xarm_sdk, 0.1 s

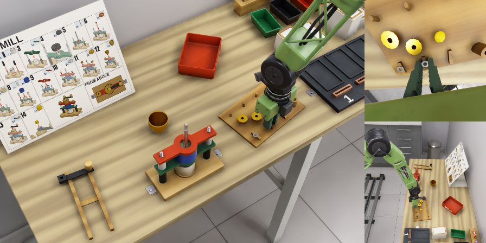R 762 -133 11, 0 0 -100, -30 -95 0, 14. Base. Camera 576 704 1099, 30 -53 -79, -87 -50 1
arm.set_servo_cartesian([762.2, -133.3, 10.8, 180.0, -0.2, -17.7])
arm.set_gripper_position(116)
base.move(0.0, 0.0, 0.0)

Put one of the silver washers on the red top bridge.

arm.set_servo_cartesian([762.2, -133.3, 14.8, 180.0, -0.2, -17.7])
arm.set_gripper_position(68)
base.move(0.1, 0.0, 0.0)
